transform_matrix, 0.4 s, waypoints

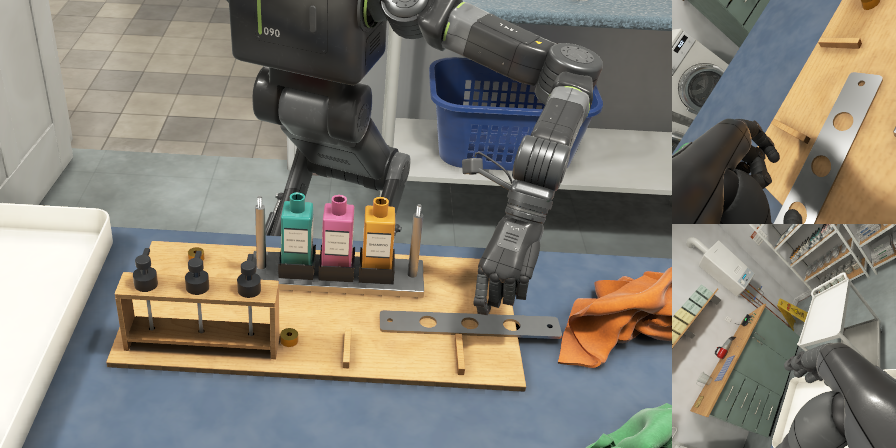R 497 -186 537, 83 53 -18, 50 -85 -17, 96, tips 15 -12 123, 21 106 124, 4 106 125, -13 107 122, -28 104 102. L 476 542 70, -9 5 -99, -99 14 10, 34, tips 15 -13 109, 15 -80 110, 6 -44 74, -10 -40 66, -21 -39 59. Base. Camera 1506 694 933, -75 -31 -59, -40 92 3
right matrix: 0.239 0.501 0.832 0.497 -0.050 -0.849 0.526 -0.186 0.970 -0.168 -0.178 0.537; gripper: 0.096; thumb: 0.015 -0.012 0.123; index: 0.021 0.106 0.124; middle: 0.004 0.106 0.125; ring: -0.013 0.107 0.122; little: -0.028 0.104 0.102
left matrix: -0.144 -0.986 -0.089 0.476 -0.989 0.140 0.054 0.542 -0.041 0.096 -0.995 0.070; gripper: 0.034; thumb: 0.015 -0.013 0.109; index: 0.015 -0.080 0.110; middle: 0.006 -0.044 0.074; ring: -0.010 -0.040 0.066; little: -0.021 -0.039 0.059
base: 0.000 0.000 0.000

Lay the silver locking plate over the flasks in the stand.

right matrix: 0.238 0.501 0.832 0.497 -0.052 -0.849 0.526 -0.186 0.970 -0.168 -0.177 0.537
left matrix: 0.224 -0.974 0.027 0.484 -0.960 -0.226 -0.168 0.522 0.170 0.012 -0.985 0.062; ring: -0.010 -0.040 0.065
